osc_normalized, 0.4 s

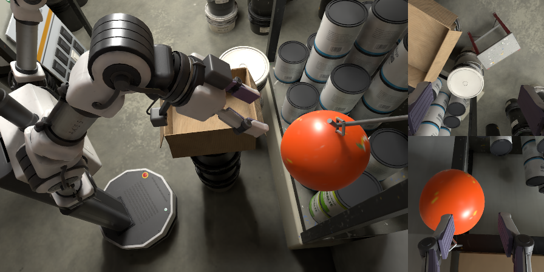R 508 -542 1750, 61 -37 -70, 46 89 -7, 53. L 563 247 1576, 0 0 -100, 0 100 0, 96. Camera 350 -704 2125, 17 41 -89, 83 -55 -10

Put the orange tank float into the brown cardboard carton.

[0.161, -0.428, 0.200, -0.161, -0.364, 0.006, -0.11, 0.002, -0.003, -0.001, 0.000, 0.000, 0.000, -1.00]
